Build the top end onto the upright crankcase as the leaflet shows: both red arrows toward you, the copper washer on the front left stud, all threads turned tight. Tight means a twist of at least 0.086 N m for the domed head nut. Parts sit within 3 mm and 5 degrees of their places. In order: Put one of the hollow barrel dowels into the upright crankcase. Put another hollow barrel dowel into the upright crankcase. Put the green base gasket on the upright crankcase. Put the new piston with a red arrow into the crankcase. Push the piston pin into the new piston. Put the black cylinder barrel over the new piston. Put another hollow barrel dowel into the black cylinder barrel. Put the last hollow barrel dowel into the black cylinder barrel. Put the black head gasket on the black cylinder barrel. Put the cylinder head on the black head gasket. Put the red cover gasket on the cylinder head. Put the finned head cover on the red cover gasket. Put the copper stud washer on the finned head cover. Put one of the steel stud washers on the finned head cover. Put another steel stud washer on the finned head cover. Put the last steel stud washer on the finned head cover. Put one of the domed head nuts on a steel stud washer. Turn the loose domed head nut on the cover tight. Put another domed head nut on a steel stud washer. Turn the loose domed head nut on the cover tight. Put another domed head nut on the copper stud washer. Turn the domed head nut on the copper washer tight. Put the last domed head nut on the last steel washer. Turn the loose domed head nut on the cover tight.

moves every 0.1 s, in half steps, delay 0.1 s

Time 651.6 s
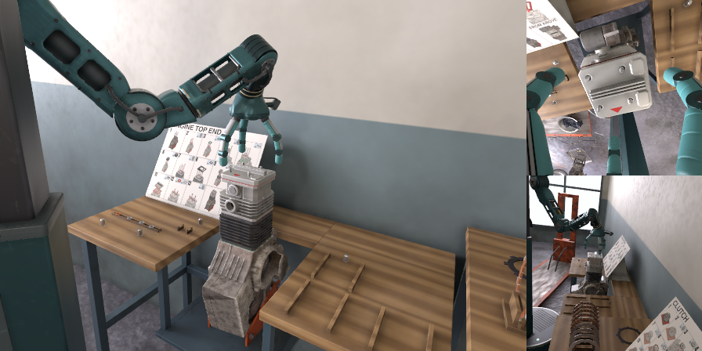C518 R493553452501600500526500403137t500424652i567538653m434538652e443524412

hold
R488498512500496500500t500504500i497498500m504498500
R475498531500488500500t500509500i492495500m509495500
R453502553500478500500t500511500i490494500m511494500
R434506572500470500500t500509500i490494500m511494500
R414516584500464500500t500506500i490494500m511494500
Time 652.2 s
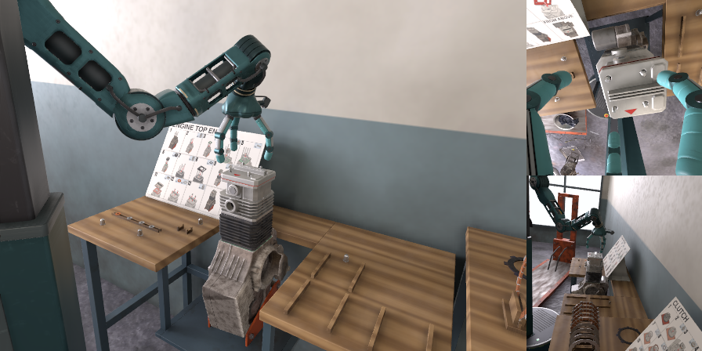C518 R487553459501600500536499407116t500433652i558533653m443533652e441525415

R404526586500462500500t500504500i490494500m511494500
R398540580500462502500t500505500i490494500m511494500
R396550574500460502500t500507500i490494500m511494500
R395556566502460502500t500509500i490494498m510494495
R395560558502462500500t500509500i490494493m510494490
